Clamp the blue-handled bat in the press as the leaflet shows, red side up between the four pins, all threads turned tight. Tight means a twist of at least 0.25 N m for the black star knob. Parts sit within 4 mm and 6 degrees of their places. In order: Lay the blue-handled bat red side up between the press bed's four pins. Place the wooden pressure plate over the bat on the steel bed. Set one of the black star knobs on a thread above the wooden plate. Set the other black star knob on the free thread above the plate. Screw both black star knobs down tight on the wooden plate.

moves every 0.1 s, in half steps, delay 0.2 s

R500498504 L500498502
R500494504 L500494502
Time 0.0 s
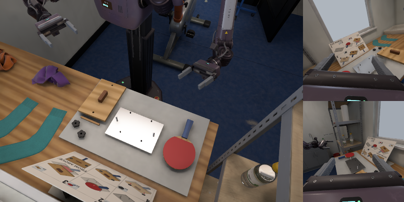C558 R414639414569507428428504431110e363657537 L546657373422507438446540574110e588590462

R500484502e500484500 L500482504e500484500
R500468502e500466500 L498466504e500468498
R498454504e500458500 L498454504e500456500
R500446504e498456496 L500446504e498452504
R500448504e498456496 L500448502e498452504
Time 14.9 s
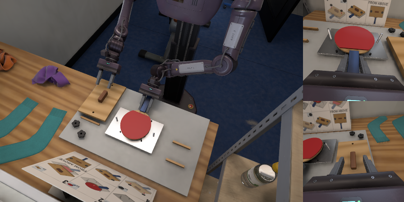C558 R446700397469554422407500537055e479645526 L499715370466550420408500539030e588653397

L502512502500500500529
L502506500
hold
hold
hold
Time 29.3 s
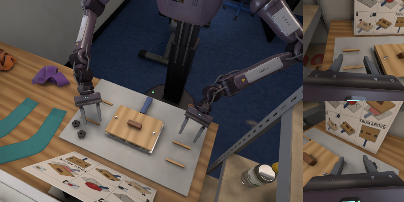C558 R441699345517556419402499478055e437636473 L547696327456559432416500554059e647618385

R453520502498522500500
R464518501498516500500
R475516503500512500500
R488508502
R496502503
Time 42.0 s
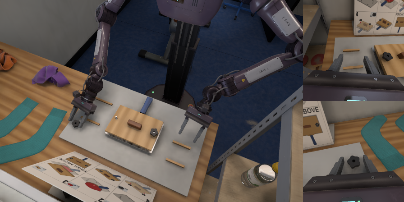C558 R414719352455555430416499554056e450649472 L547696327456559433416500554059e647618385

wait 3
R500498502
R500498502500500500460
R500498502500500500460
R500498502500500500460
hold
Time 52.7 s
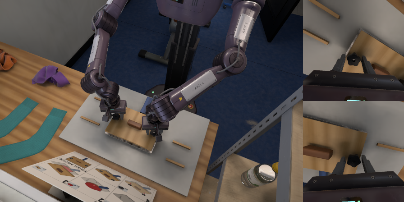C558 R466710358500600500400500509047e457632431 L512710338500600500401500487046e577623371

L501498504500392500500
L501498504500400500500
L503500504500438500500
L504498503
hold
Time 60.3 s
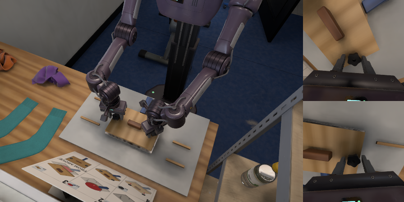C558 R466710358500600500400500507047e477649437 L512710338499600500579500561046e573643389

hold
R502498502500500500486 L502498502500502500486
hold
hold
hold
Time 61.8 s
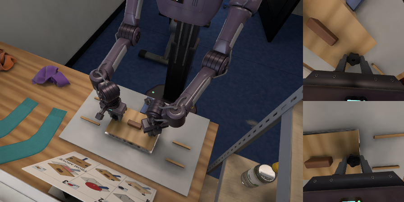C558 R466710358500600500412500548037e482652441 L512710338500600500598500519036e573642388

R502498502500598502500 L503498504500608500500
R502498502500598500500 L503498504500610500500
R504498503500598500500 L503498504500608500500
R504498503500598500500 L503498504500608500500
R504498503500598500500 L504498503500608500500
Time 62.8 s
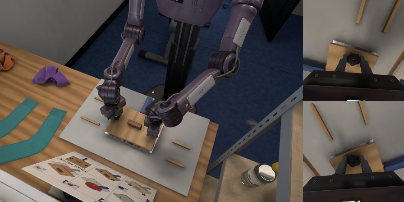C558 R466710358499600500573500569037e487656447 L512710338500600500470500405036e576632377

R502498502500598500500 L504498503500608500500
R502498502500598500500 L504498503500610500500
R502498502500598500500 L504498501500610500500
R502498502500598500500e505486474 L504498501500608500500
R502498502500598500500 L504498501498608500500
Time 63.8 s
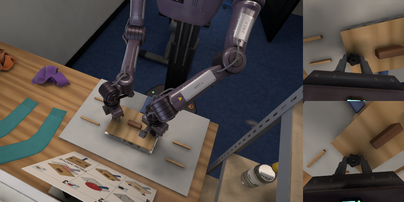C558 R466710358500600500543500410037e489653441 L512710338500600500431500572036e576622371

R502498502500590500510 L502498502500602500511
R502498502500556500500 L502498502500564500500
R502496502500520500500 L502498502500522500500
hold
hold
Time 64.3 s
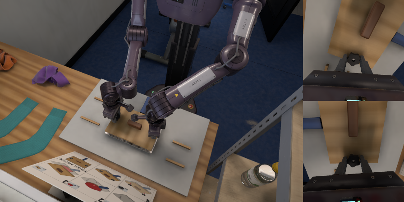C558 R466710358500600500465500406037e492649435 L512710338500600500512500599036e575618369

hold
hold
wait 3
R499498506
hold
hold
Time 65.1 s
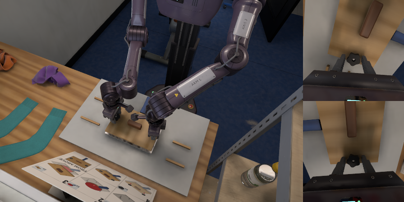C558 R466710358500600500464500407047e492649435 L512710338500600500513500599047e575618369

hold
R500498502500458500500 L501498504500454500500
R500498502500416500500 L501498504500408500500
R499498504500402500500 L502498502500394500500
R501496504500402500500 L501498504500392500500
R501498504500402500500 L501498504498392500500
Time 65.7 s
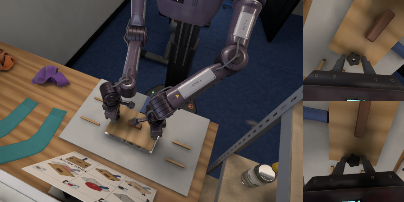C558 R466710358500600500494500400047e490651438 L512710338500600500479500598047e575619370

R502498502500402500500 L502498502498392500500
R500498502498404498500 L502498502500392500500
R500498502498402498500 L501500504500392500500
R500498502500402500500 L501498504500392500500
R500498502500402500500 L501498504500390500500
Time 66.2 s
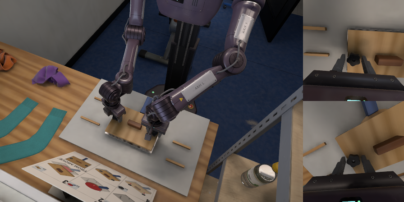C558 R466710358500600501577500436047e488654444 L512710338500600500406500533047e576624372

R501500504500402500500 L502498502500390500500
R502498502498404500500 L502500502500392500500
R500498502498402500500 L502498502500392500500
R500498502500402500500 L501498504500392500500e490518515
R502498502500402500500 L502498502500392500500
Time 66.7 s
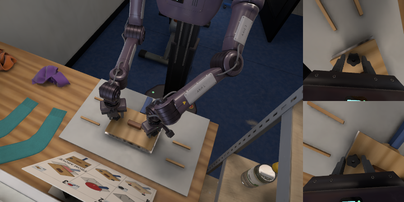C558 R466710358500600500597500525047e487656447 L512710338500600500424500436047e576628374

R502498502500402500500 L503498504500392500500
R502498502500402500500 L502498502500392500500
R502498502500404500500 L502498502500392500500
R500498500500404500500 L501498504500392500500
R500498500500402498500 L501498504500392500500
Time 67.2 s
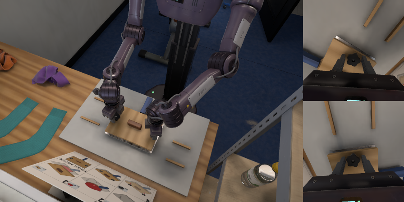C558 R466710358499600500536500593047e486656447 L512710338500600500516500401047e576633378

R502498502500402498500 L502498502500392500500
R502498502500402500500 L502498502500392500500
R499498504500402500500e486490484 L501498504500392500500
R499498504500402500500 L499498504500392500500e490526533
R502498502500402500500 L500496502500392500500
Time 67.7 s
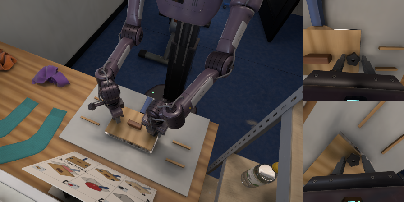C558 R466710358500600500447500585047e484654443 L512710338500600500593500463047e574638383

R502498502500402500500 L503498504500392500500
R502498502500402498500 L504498503498392500500
R502498502500410498500 L502498502498400500500
R500498502500444500500 L502498502500438500500
L501498504500480500500
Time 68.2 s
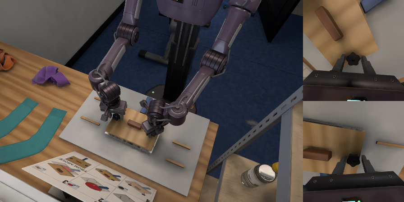C558 R466710358500600500400500507047e479650439 L512710338500600500579500561047e573647394

R502496502
R503496504500502500486 L502498502498502500485
hold
R502498502
hold
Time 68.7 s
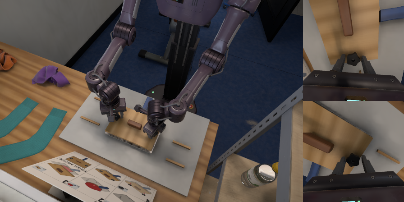C558 R466710358500600500402500482047e476648437 L512710338500600500560500580047e573649397

hold
R502496502500500500500
R502496502500506500500 L502498502500508500500
R502498502500542500500e511508506 L502498502500546500500
R502498502500580500500 L502498502500586500500
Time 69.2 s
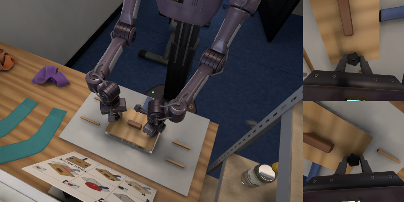C558 R466710358500600500402500482036e476648437 L512710338500600500560500580036e573649397

R502498502500596500500 L502498502500604500500
R500496502500598500500 L502498502500608500500
R500496502500598500500 L502498502500608500500e504464454
R500498502500600500500 L504498503500608500500
R500498502500598502500 L504498503500608500500
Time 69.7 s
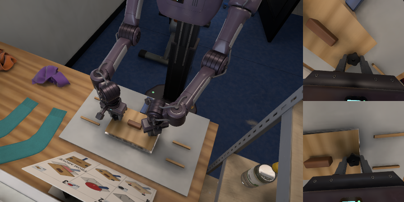C558 R466710358500600500412500548036e482652441 L512710338500600500598500518036e573644390

R500498502500598502500 L504498503500608500500
R500498502500598500500 L504498503500608500500
R499498504500598500500 L504498503500608500500
R499498504500598502500 L504498503500608500500
R499498504500598502500 L504498503498608500500
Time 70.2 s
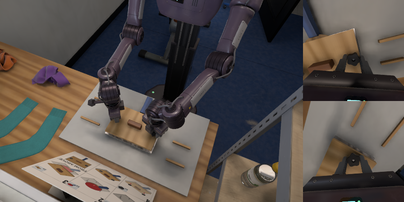C558 R466710358500600500488500599036e486655445 L512710338500600500566500425036e575637381

R499498504500598500500 L504498503498608500500
R499496504500598500500 L504498503500608500500
R499498506500598500500 L504498503498608500500
R499498506500598500500 L504498503498608500500
R499498506502598500500 L504498503498608500500
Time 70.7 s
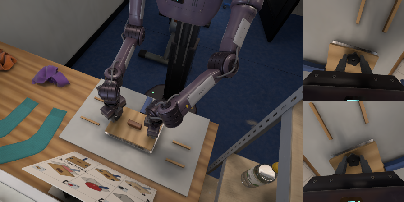C558 R466710358500600500573500569036e487656447 L512710338500600501469500405036e576632377

R501498506502598500500 L504498503498608500500
R501498506502598500500 L504498503498608500500
R501498506502598500500 L504498503498608500500
R501498506500598500500 L502498502500608500500
R501498506500598500500e504484472 L502498502500608500500
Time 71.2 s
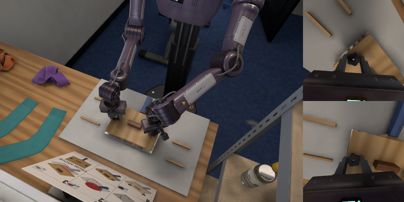C558 R466711358500600500598500482036e488656446 L512710338500600500403500478036e576628374

R501498506502598500500 L502498502498608502500
R503498504502598498500 L502498502500608502500
R503498504500598500500 L502498502500608500500
R503498504500598500500 L502498502500608500500
R503498504500598500500 L502498502500610502500
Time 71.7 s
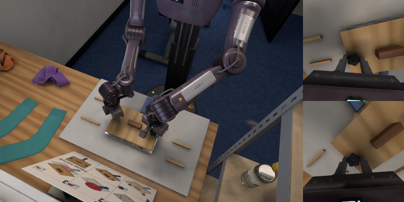C558 R466711358500600500543500410036e489653441 L512711338500600500431500572036e576623371

R503498504500590498511 L502498502500602502511
R503498504500556498500 L502498502500562500500
L502498502500522500500
R503496504500502500500
R502496502
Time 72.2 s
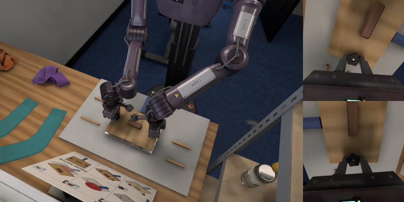C558 R466711358500600500464500407036e492649435 L512711338500600500512500599036e575618369

R500498502
hold
hold
hold
hold
hold
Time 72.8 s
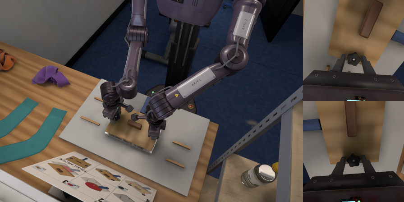C558 R466711358501600500464500407047e492649435 L512711338500600500514500599047e575618369

R499498504500458500500 L501498504500454500500
R499498504500416500500 L501498504500408500500
R499498504500402500500 L501500504500392500500
R502496502500402500500 L501498504500392500500
R501496504500402500500 L501498504500392500500
R499498504500404500500 L504498503498392500500
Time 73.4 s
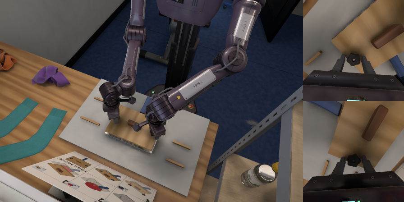C558 R466711358500600500522500402047e490652439 L512711338500600500451499587047e576621370

R500500502500404500500 L502498502498392500500
R502498502498402500500 L502498502500390500500e490518513
R502498502498402498500 L501500504502390500500
R500498502500402500500 L501500504500392500500
R500498502500404500500 L502498502500392500500
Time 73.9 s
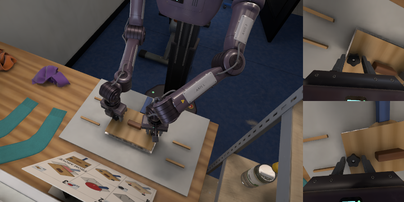C558 R466710358500600500592500460047e488655445 L512711338500600500400500502047e576626373

R500498502500404500500 L502496502500392500500
R500498502500402500500 L501498504500392498500
R500498502500402500500 L501498504500392498500
R502498502500402500500 L501500504500392500500
R502498502500402498500 L502498502500392500500
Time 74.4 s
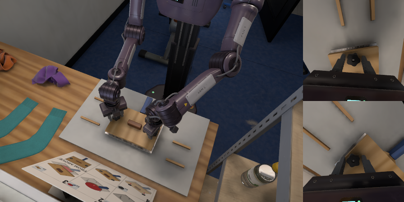C558 R466710358499600501586500550047e487656447 L512711338500600500447500415047e576630376

R502498502500404498500 L502498502500392500500
R502498502498404500500 L502498502498392500500
R500498502498402500500 L501498504500392500500
R500498502500402500500 L501498504500392500500e491518521
R502498502500402500500 L502498502500392500500
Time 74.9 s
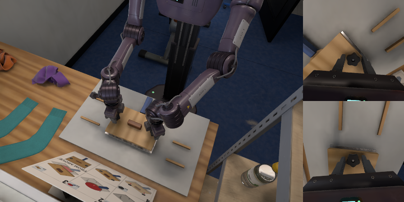C558 R466710358499600500511500599047e486656446 L512711338500600500545500411047e575634379

R502500502500402500500 L501498504500390500500
R500498502500404500500e486488480 L502498502500392500500
R500498502500404500500 L502498502500392500500
R502498502500402500500 L502496502498392500500
R502498502500402498500 L501498504498392500500
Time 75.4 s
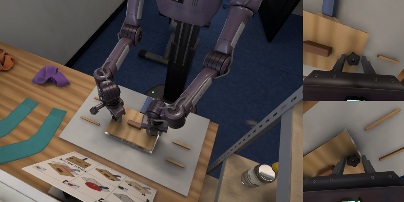C558 R466711358499600499426500568047e483653443 L512711338500600501600500493047e574641386

R502498502500402498500 L501498504500392500500
R502498502500410500500e473478478 L501498504500400500500
R499498504502446500500 L502498502498438500500
R501496504500482500500 L502498502
hold
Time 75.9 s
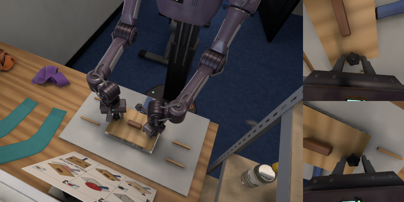C558 R466711358500600499401500487047e477649438 L512711338500600501562499579047e573648396

R502498502500500500485 L502498502500502500485
R502498502
hold
L502498502
hold
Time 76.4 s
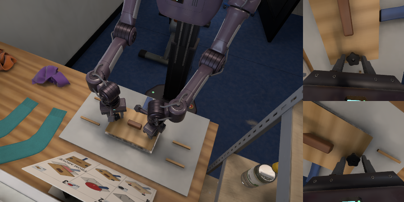C558 R466711358500600500401500483047e477649438 L512711338500600500559500580047e573649397

hold
hold
hold
R502498502500508500500 L502498502500508500500
R502498502500542500500 L502498502500546500500e499482474
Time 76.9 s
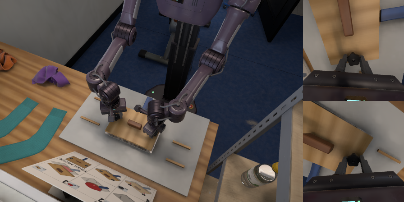C558 R466711358500600500401500483036e477649438 L512711338500600500560500580036e573649397

R502498502500580500500 L502498502500586500500
R502498502500596500500 L502498502500604500500
R500498502500598500500 L502498502500608500500
R500498502500598500500 L502498502500610500500
R500498502500598500500 L504498503500608500500
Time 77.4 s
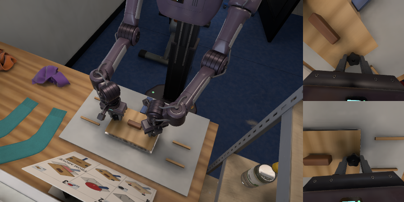C558 R466711358500600500409500541036e481651440 L512711338500600500596500528036e573645391

R500498502500598500500 L504498503500608500500
R500498502500598500500 L504498503500608500500
R499498504500598500500 L504498503500608500500
R499498504500598500500 L504498503500608500500
R499498504500598500500 L504498503500608500500
